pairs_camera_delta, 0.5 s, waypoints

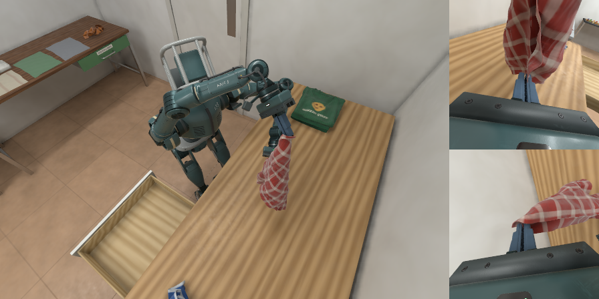R 197 -51 635, 46 88 12, -45 12 88, 3. L 240 110 1038, -17 97 -20, -98 -14 14, 2. Base. Camera 1902, -4 -57 -82

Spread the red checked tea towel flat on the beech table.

R: position x=-18 y=+30 z=+11 rotation rx=+8.7 ry=-6.9 rz=-4.3 grip=+2 | L: position x=+28 y=-50 z=+0 rotation rx=+9.4 ry=+4.5 rz=+1.0 grip=-1 | base forward=+0 left=+0 turn_left=+0.0
